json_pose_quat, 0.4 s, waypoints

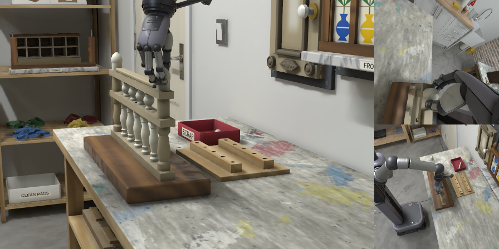R 506 -356 238, 21 22 -95, -65 -70 -31, 22, tips 9 20 104, 21 54 105, 5 56 105, -9 36 47. Base. Camera 162 -1399 364, 35 92 -20, 94 -35 0
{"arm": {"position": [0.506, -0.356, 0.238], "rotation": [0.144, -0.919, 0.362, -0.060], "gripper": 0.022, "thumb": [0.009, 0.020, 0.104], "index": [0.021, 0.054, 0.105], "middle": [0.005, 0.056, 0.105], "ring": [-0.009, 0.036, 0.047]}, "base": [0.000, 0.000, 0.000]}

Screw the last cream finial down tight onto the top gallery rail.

{"arm": {"position": [0.505, -0.356, 0.239], "rotation": [0.147, -0.918, 0.363, -0.058], "gripper": 0.037, "thumb": [0.010, 0.012, 0.104], "index": [0.021, 0.064, 0.105], "middle": [0.005, 0.065, 0.106], "ring": [-0.009, 0.035, 0.049]}}
